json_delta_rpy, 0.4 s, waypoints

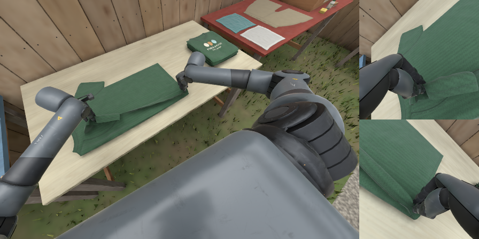R 575 -325 854, -20 -4 -98, 97 15 -20, 0, tips 16 36 124, 24 53 126, 6 53 126, -13 47 121. L 596 180 904, -20 -2 -98, -97 -11 20, 0, tips 15 -37 124, 24 -50 125, 6 -51 125, -13 -47 121. Base. Camera 108 -32 1450, 42 -24 -87, -50 -87 0

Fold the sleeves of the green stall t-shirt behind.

{"right": {"position": {"x": 7.7, "y": 1.4, "z": -8.1}, "rotation": {"roll": 0.0, "pitch": 1.5, "yaw": 0.0}, "thumb": {"thumb_x": 5.0, "thumb_y": 37.2, "thumb_z": -17.9}, "index": {"index_x": -2.1, "index_y": -23.8, "index_z": -11.2}, "middle": {"middle_x": 0.0, "middle_y": -11.8, "middle_z": -6.2}, "ring": {"ring_x": 0.5, "ring_y": -0.1, "ring_z": -0.1}}, "left": {"position": {"x": 27.3, "y": 3.2, "z": -28.3}, "rotation": {"roll": -0.1, "pitch": 1.3, "yaw": 0.0}, "thumb": {"thumb_x": 6.4, "thumb_y": -37.4, "thumb_z": -18.5}, "index": {"index_x": -1.9, "index_y": 22.1, "index_z": -10.8}, "middle": {"middle_x": 0.0, "middle_y": 11.4, "middle_z": -6.6}, "ring": {"ring_x": 0.4, "ring_y": -0.9, "ring_z": 0.0}}}
